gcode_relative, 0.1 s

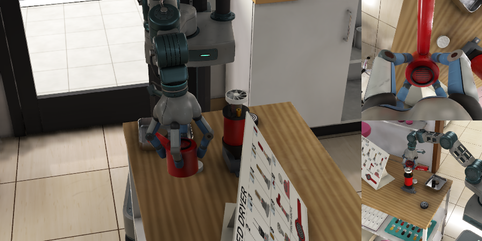R 740 23 113, 8 6 -99, 11 99 7, 68, tips 0 -43 157, 44 0 157, 0 44 157, -43 0 157. Base. Camera 1844 56 901, -84 -2 -53, -1 100 -3

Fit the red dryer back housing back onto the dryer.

G91 G1 X-5.2 Y4.3 Z20.9 A-0.7 B0.7 C-3.2 S53.8
